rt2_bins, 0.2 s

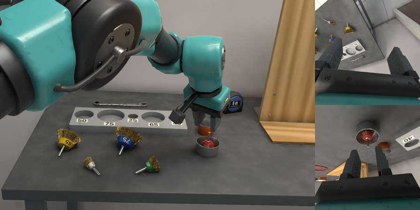R 899 -178 104, 36 2 -93, -3 100 1, 32. L 584 195 319, 0 0 -100, 0 100 0, 94. Camera 201 -496 485, 75 51 -42, 58 -81 7

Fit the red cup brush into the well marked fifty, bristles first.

0 130 129 125 127 127 128 167 128 128 128 128 128 128 0
